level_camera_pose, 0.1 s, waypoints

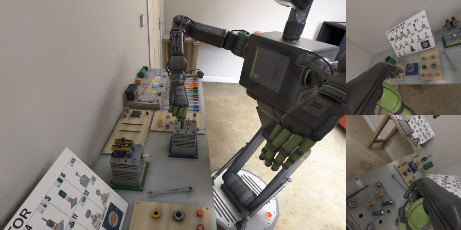R 32 477 678, -17 98 -7, 23 -3 -97, 12, tips 17 28 106, 17 66 108, 6 44 74, -10 40 66, -21 39 60. L 260 313 328, 0 100 0, 90 0 43, 96, tips 15 12 123, 21 -106 124, 4 -106 125, -13 -107 122, -28 -104 102. Base. Camera 652, 1 56 83, 100 -2 0
R508619419483598493523497403012t500500500i500500500m500500500r500500500l500500500 L565578332500600500590500543096t500500500i500500500m500500500r500500500l500500500 B500500500

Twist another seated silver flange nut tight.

R508620417484598492534497406012t500499500m500500499 B501500500
